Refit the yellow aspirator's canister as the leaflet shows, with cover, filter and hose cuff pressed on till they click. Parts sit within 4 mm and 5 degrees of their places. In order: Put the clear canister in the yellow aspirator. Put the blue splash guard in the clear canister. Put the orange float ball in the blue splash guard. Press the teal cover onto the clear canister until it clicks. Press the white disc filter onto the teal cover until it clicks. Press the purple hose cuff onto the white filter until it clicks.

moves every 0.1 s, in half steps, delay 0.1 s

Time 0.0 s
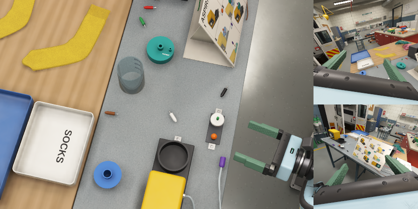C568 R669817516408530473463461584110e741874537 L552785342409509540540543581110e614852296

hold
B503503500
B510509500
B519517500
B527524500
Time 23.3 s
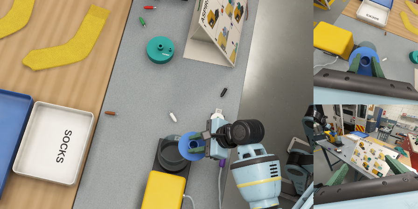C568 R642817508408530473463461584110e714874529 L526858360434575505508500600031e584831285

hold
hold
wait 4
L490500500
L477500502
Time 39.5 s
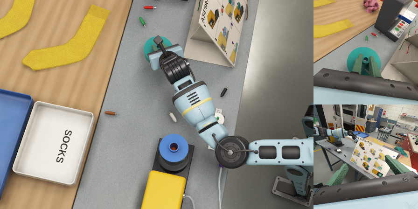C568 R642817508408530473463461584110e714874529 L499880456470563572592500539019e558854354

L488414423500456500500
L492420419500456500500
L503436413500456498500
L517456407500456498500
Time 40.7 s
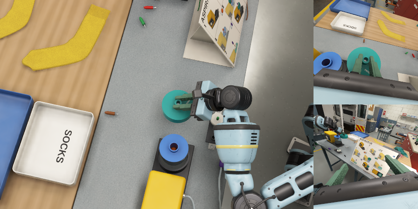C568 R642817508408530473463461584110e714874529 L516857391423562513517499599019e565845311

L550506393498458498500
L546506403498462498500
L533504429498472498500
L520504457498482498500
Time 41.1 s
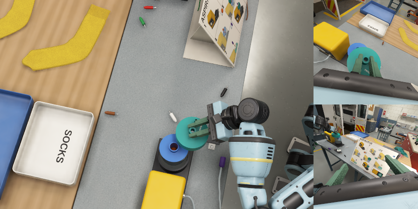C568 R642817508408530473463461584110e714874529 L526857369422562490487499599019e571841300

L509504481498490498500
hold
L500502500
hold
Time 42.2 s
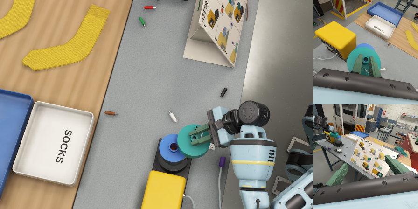C568 R642817508408530473463461584110e714874529 L526858365424563485481500598019e573841298

L445506490
L449508491
L463514493
L478520498
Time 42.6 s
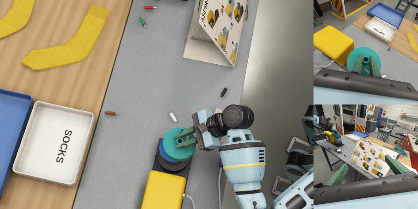C568 R642817508408530473463461584110e714874529 L514860362424563485481500598019e573841297

L492524501
L498524500502500500500
L500518500
L502510500
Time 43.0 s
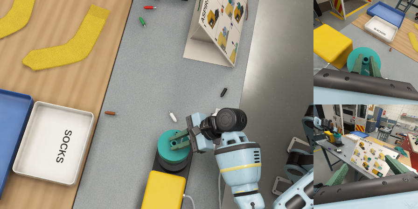C568 R642817508408530473463461584110e714874529 L511864362424563485481500598019e574843297

hold
L500500500
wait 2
L500508500
L500518500
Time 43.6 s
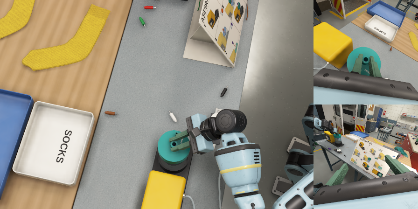C568 R642817508408530473463461584110e714874529 L511866362424563485481499598019e574843297

L500522500
L500528500
L500530500
hold
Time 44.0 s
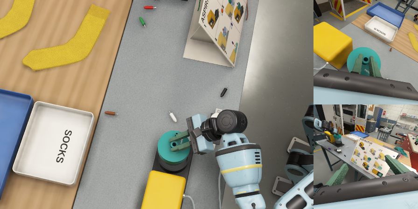C568 R643817508408530473463461584110e714874529 L511867362422561485481499598019e575844297

hold
hold
L500514498
L500502500
L498500500
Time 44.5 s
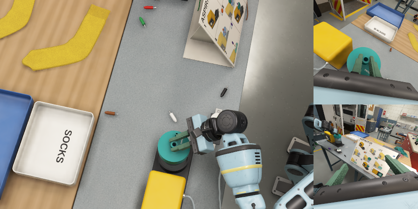C568 R642818508408530473463461584110e714874529 L511867362422561486481499598019e575844296

L500500500499500496514
hold
hold
hold
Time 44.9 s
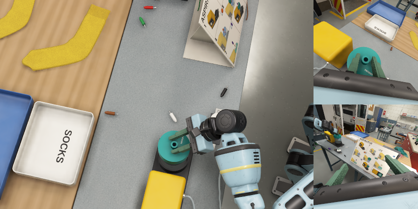C568 R642817508408530473463461584110e714874529 L511867362424563485481500598033e574844297

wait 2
L504492501
L512484502
L523474506500504500500e501484496
L533470510500510498495
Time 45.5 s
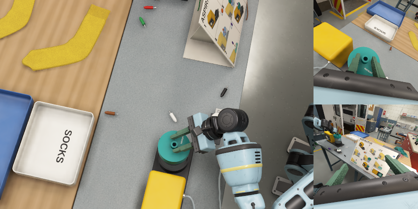C568 R642817508408530473463461584110e714874529 L513864363424563486481500598033e574843297

L541482520499522496500
L545498531495536493500
L547510535495546493500
L548518537496552491500
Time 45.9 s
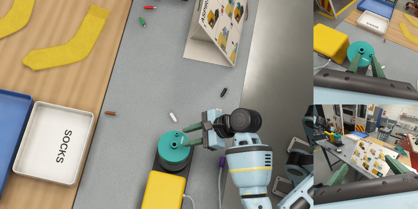C568 R642817508408530473463461584110e714874528 L521861367424565497497502600033e576839294

L548522537496554491500
L548524537496552491500
L549528535496552491500
L547530533496554491500
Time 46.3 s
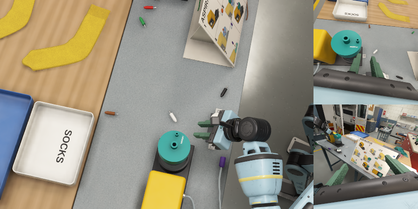C568 R642817508408530473463461584110e714874528 L533866376434571526541505591028e583836287

L545534531496554491500
L543538530496554491500
L545538531496554491500
L546538529496554491500
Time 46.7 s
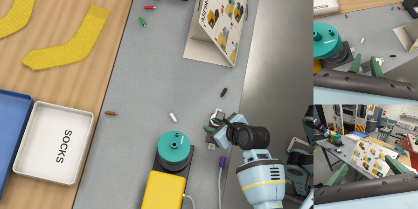C568 R642817508408530473463461584110e714874528 L543874383454576546574504567028e587834283

L544536526496552491500
L540532524495546493500
L530524516497534495500
L519514509499522496500
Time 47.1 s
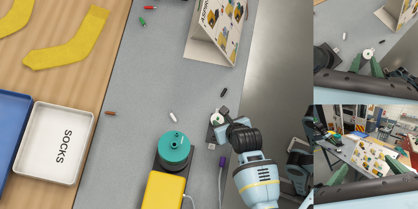C568 R642817508408530473463461584110e714874528 L551881388475580555592502539028e587835284

L507506505
hold
hold
L500500498500502500500
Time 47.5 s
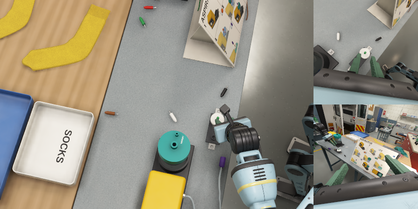C568 R642817508408530473463461584110e714874528 L553883389482580557595500530028e586836284

hold
L500500500
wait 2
L499508504
L498518510
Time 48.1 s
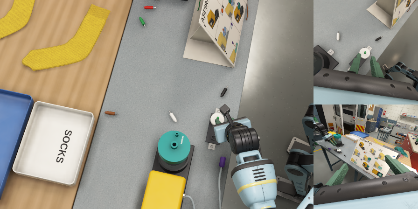C568 R642817508408530473463461584110e714874528 L553883389483580557596500529028e586836284

L495532517498498500500e483518515
L491542525e475522524
L491546527e477528528
L493546527
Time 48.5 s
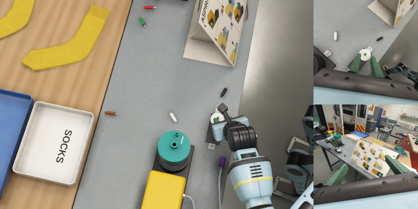C568 R642817508408530473463461584110e714874529 L552889393483581556596500530028e583840288

L494538521
L495526515
L498516512
L499510506
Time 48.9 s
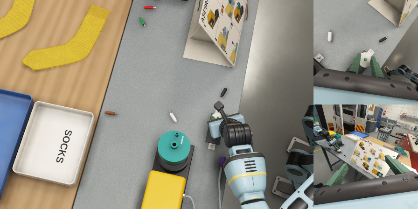C568 R642817508408530473463461584110e714874529 L551897397483581556596500530028e579846292

L498504502
hold
hold
L500500500500500500472
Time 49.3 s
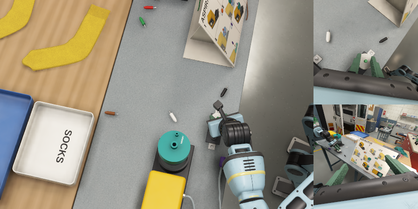C568 R642817508408530473463461584110e714874529 L550899398482581556596500530028e579847293

hold
hold
hold
hold
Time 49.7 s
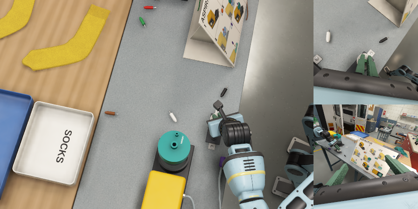C568 R642817508408530473463461584110e714874529 L550899399482581556596500530008e579847293

hold
L500492500
L500482500
L497462495500496500500
L488444488500488500500
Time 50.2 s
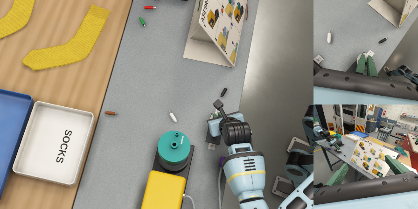C568 R642817508408530473463461584110e714874529 L550896398482581556595500530007e579846293

L478428476498478500500
L467416468498468500500
L460408460500460500500
L456404453500456500500
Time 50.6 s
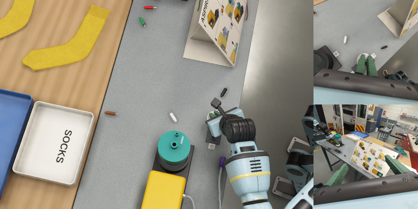C568 R642817508408530473463461584110e714874529 L546882394474581552590500545007e580840290

L453410447500456500500
L448424442500456502500
L439442432500456502500
L434456425500456500500
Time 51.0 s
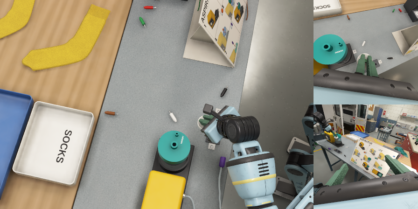C568 R642817508408530473463461584110e714874529 L534861380456581539567500574007e582834287

L431466422500456500500
L436472425498460500500
L453480445498470500500
L472488466500482502500
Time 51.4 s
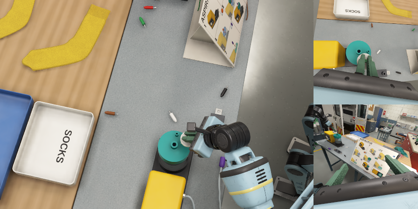C568 R642817508408530473463461584110e714874529 L520853364447581524541500591007e584831285

L486496485500492502500
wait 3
L500500500
hold
hold
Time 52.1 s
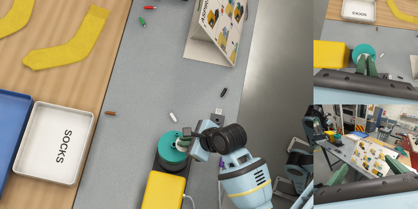C568 R642817508408530473463461584110e714874529 L517853361445581521536500593007e584831285

L496500501e498494502
L489502504
L481504507
L474508510
